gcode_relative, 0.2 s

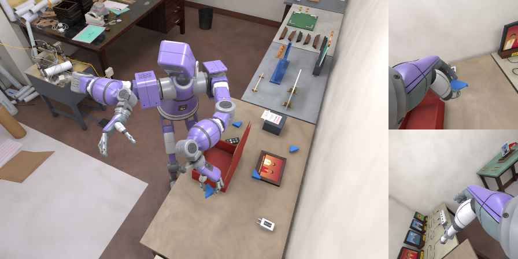R 464 -346 454, 91 20 -35, 20 -98 -6, 96, tips 15 -12 123, 21 106 124, 4 106 125, -13 107 122. L 644 -23 280, 23 -8 -97, -44 -90 -3, 28, tips 15 -25 124, 24 -67 125, 6 -68 125, -10 -43 56. Base. Camera 1100 -219 1269, -61 17 -77, 26 97 1

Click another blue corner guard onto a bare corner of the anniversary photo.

T2 G91 G1 X1.5 Y23.0 Z40.9 A0.2 B0.4 C-6.0 S13.2
